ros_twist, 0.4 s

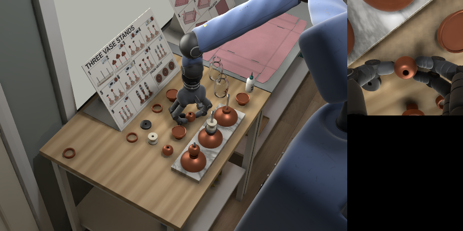R 704 -215 10, 0 0 -100, 37 93 0, 33, tips 0 -30 158, 15 27 160, -15 25 160. Base. Camera -178 660 1399, 50 -45 -74, -66 -75 1

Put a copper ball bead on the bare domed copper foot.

twist: {linear: {x: -0.007, y: -0.012, z: 0.073}, angular: {x: 0.00, y: 0.00, z: 0.00}}
gripper: {position: 0.018}
thumb: {thumb_x: 0.000, thumb_y: 0.004, thumb_z: 0.001}
index: {index_x: 0.000, index_y: -0.005, index_z: 0.001}
middle: {middle_x: 0.000, middle_y: -0.005, middle_z: 0.000}
cmd_vel: {linear: {x: 0.000, y: 0.000}, angular: {z: 0.000}}
